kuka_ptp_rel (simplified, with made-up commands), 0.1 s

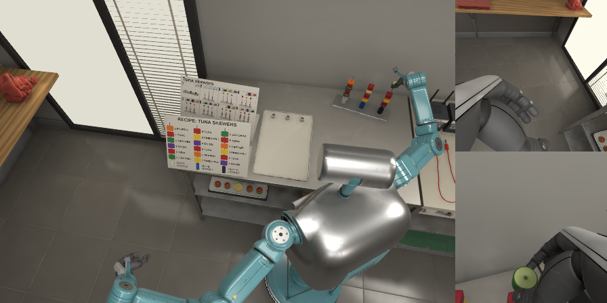R joints 22 67 17 82 36 -80 71, 464 -703 243, 45 7 -89, 15 -99 -1, 18, tips 15 24 124, 15 70 125, 6 45 65. L joints 110 115 -68 70 102 -96 36, 218 684 340, 37 -64 -67, -52 -74 42, 36, tips 15 -21 125, 21 -72 126, 4 -72 125. Torso joints 353. Base. Camera -176 470 1433, 49 -19 -85, -45 -89 -6

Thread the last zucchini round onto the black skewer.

R: PTP_REL {A1 -0.36, A2 -0.35, A3 0.08, A4 -0.10, A5 -0.26, A6 0.44, A7 0.04}
R: GRIP(3.3)
